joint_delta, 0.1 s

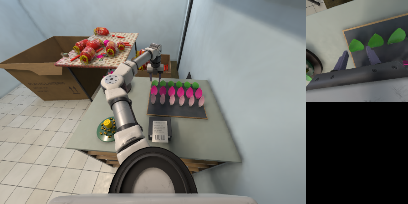R joints -31 93 89 65 87 92 151, 883 -18 75, 0 -1 -100, -9 -100 1, 54. Torso joints 581. Base. Head 0 50. Camera 247 0 568, 64 0 -77, 0 -100 0

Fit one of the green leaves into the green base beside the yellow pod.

R498498501503502496499500 B500500500
